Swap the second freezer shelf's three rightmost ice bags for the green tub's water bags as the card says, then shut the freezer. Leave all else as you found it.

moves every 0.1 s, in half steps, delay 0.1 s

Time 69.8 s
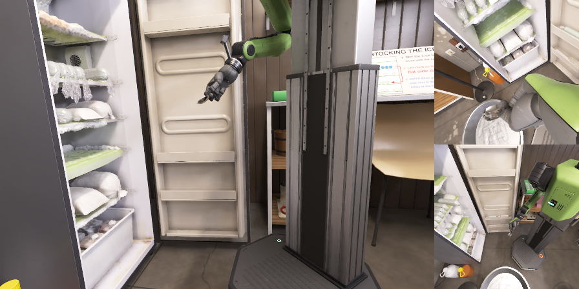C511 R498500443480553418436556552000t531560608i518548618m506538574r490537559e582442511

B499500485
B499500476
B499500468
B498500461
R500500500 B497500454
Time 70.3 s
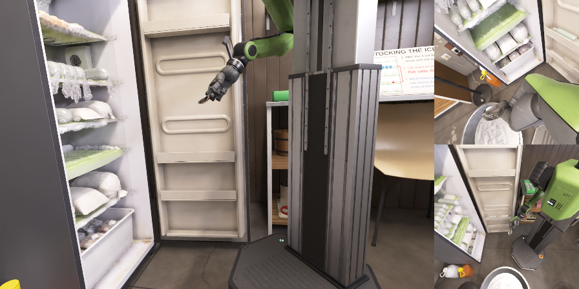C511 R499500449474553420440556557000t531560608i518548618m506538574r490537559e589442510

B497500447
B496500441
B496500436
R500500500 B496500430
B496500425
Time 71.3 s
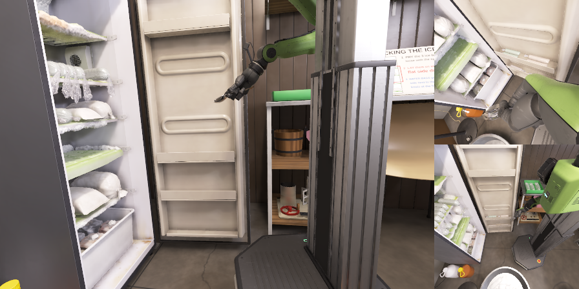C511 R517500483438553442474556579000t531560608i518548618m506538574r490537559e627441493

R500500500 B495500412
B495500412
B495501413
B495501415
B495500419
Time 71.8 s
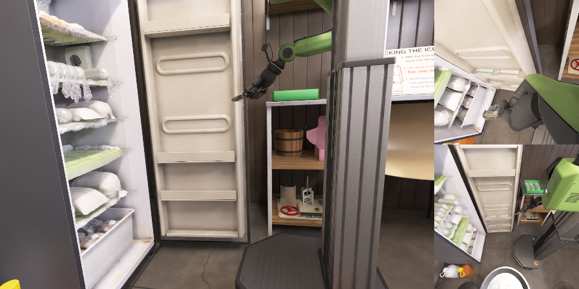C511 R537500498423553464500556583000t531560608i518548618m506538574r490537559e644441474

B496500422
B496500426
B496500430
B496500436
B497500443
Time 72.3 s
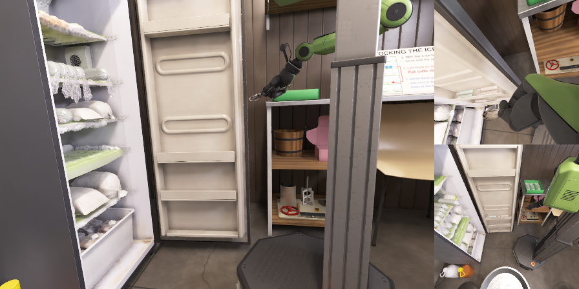C511 R556500505417553486522556580000t531560608i518548618m506538574r490537559e653441455

B497500449
B497500456
R498500500 B497500463
B498500471
B499500478
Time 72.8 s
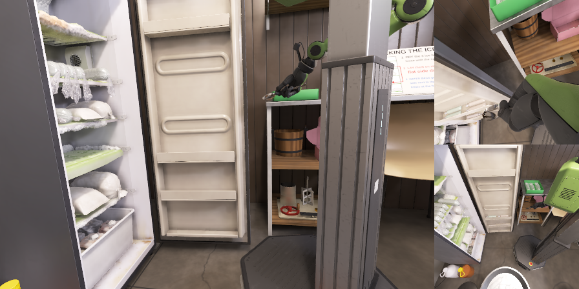C511 R569500507415553500535556575000t531560608i518548618m506538574r490537559e656441442

R498500501 B500500486
hold
hold
hold
hold
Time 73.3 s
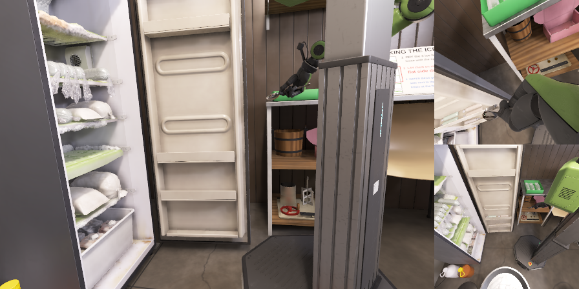C511 R571500508416553503538556574000t531560608i518548618m506538574r490537559e656442440

R518502513500490487500 B500500500
R537504527500480473500
R553504539501474462500
R560504543503474460500
R563502544506476457500
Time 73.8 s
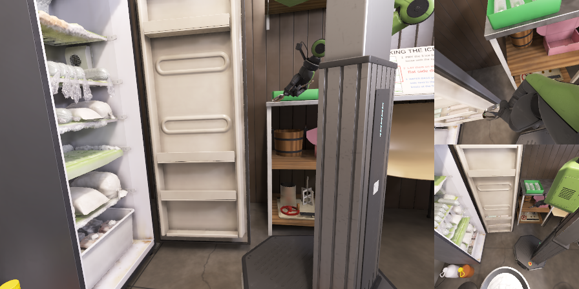C511 R582502514431572491537546581000t531560608i518548618m506538574r490537559e668438462

R565498546507478454500
R568494549507484452500
R575490551508488450500
R580486554508494450500
R583484555511500451500
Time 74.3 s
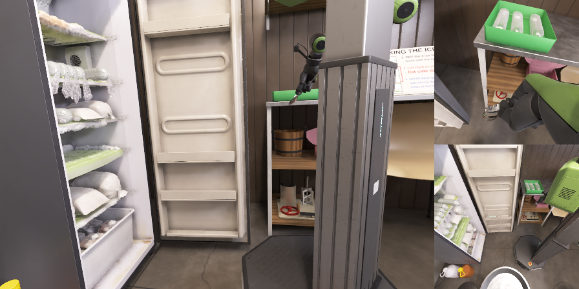C511 R602501527468594489540524588000t531560608i518548618m506538574r490537559e675426491

R585480554511506453500
R587478554514512454500
R587474554517518458500
R585474556520522461500
R585474556521526465500
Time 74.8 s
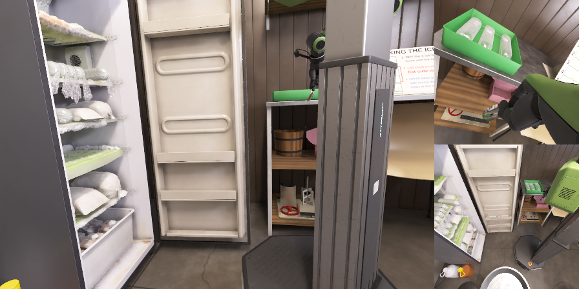C511 R625496542505600504554494584000t531560608i518548618m506538574r490537559e675416508

R585474556523530466500
R584476561527534471500
R584480565530534475500
R580486568530534481500
R578492573532536487500
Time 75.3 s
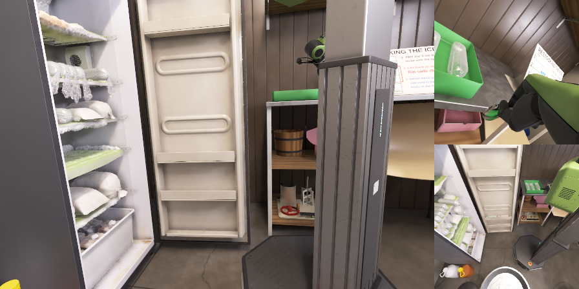C511 R647490559532592521570462561000t531560608i518548618m506538574r490537559e672415514

R572498577534536496500
R567504578537534504500
R556510577537532512500
R545512576537532518500
R536514573538530522500
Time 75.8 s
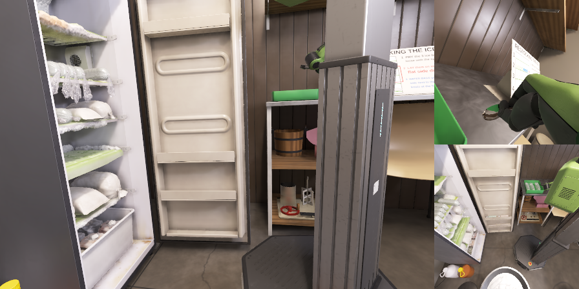C511 R663492580537585538585453523000t531560608i518548618m506538574r490537559e669422515

R531516570536526525500
R526518567535524527500
R522520567536524529500
R515522564536524529500
R510522564534522532500
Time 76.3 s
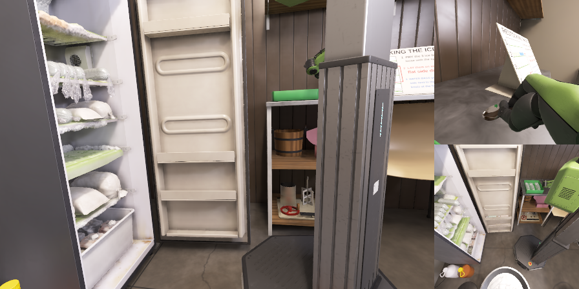C511 R669496599528578556596473489000t531560608i518548618m506538574r490537559e661432517

R505522561532520530500
R502520551529518529500
R499512532518512518500
R499506511507504508500
R498500501502500501500
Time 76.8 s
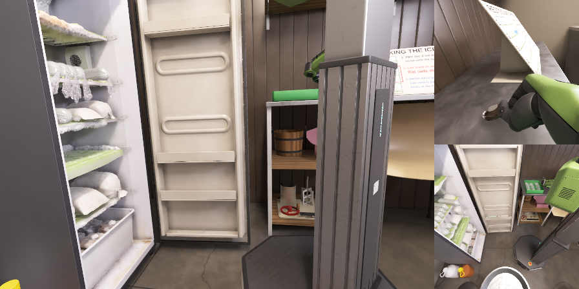C511 R670499610522571567596495474000t531560608i518548618m506538574r490537559e654438521

hold
hold
R496508501498494501500
R495516504499488502500
R495520504499486504500
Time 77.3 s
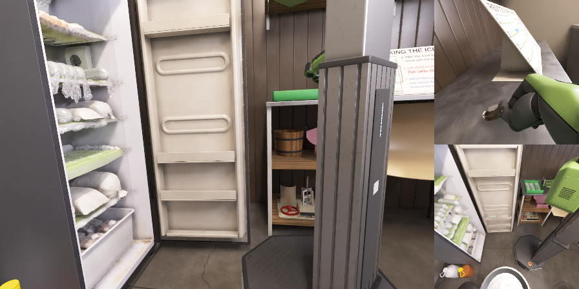C511 R669501611517571568598497479000t531560608i518548618m506538574r490537559e655438520

R495518504499484504500
R493518504499484504500
R493516504499486504500
R494512502
hold
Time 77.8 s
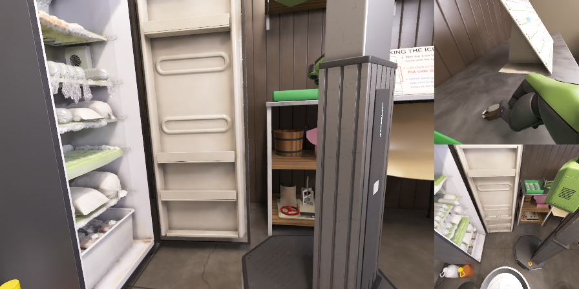C511 R667505611508572569599500489000t531560608i518548618m506538574r490537559e656437519

R500504500500498500500
hold
hold
Rt504489508r500500499
Rt509474512i501496498r500501499
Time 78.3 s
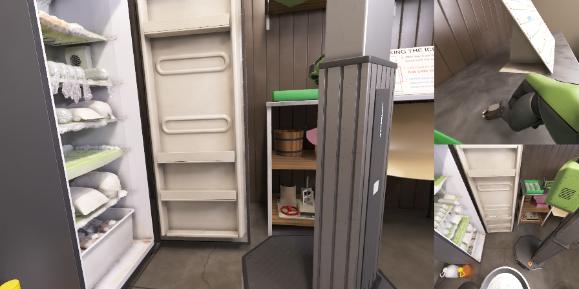C511 R667505611507572569599500490000t532560608i518547617m506538574r490537559e656437519

Rt509472512r500501498
Rt508470510i500499500
Rt507470504
Rt510481499i500499499m500500499r500500501
Rt511497495
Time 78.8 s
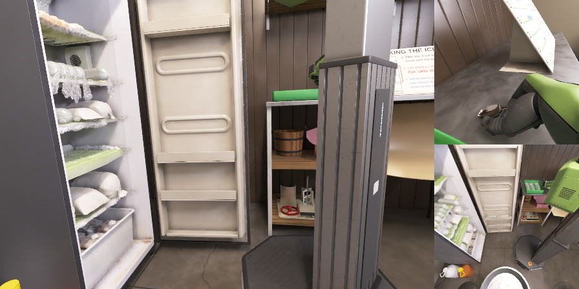C511 R667505611507572569599500490010t546517622i519545616m506538572r490538557e656437519

Rt511507494i500498499
Rt510509494m500500499
Rt508506496r500499500
hold
Ri500499499m500500499
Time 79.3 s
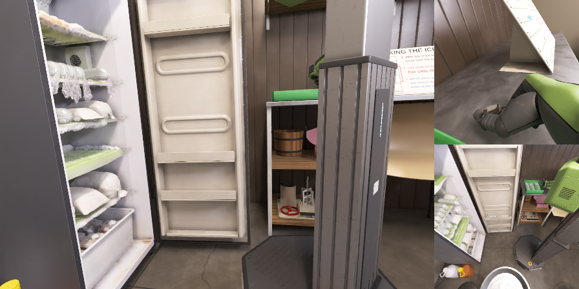C511 R667505611507572569599500490000t561525614i519543616m506538571r490538558e656437519

Ri500503503m500500506r500499505
Ri500509505m500502508r500500507
Ri500511506m500502508r500500507
Ri501512505m500503508r500501507
Ri502512505m500500505r500500506
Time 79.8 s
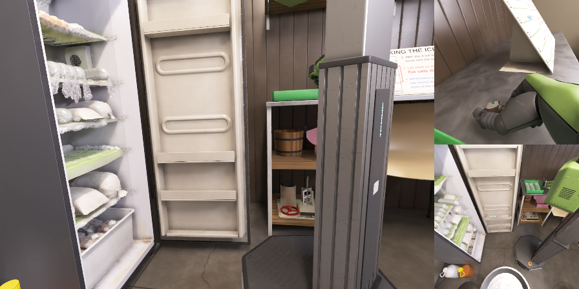C511 R667505611507572569599500490006t562526614i519554622m506540580r490537566e656437519

Ri503507503m500498503r500500505
Ri502502502m500497502r500499504
Rm500497502r500498503
Rm500498503r500498503
Ri499499500m500499503r500498503
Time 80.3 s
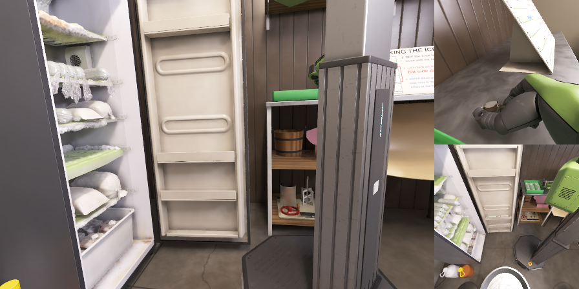C511 R667505611507572569599500490007t562526614i522560625m506537586r490535573e656437519

Rm500499504r500499503
Rm500499504r500499503
Rm500499504r500499504
hold
Rr500499503
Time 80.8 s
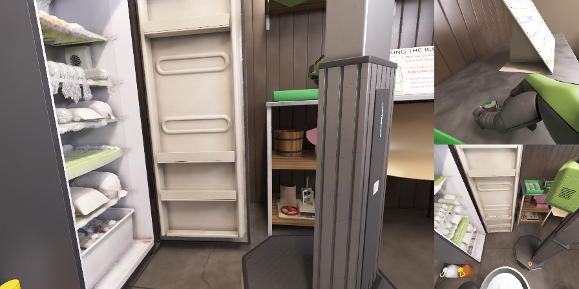C511 R667505611507572569599500490006t562526614i521559625m506535592r490533579e656437519

Rr500499503
R501500502r500499503
Rr501499503
Rr501499504
hold
Rr500499504
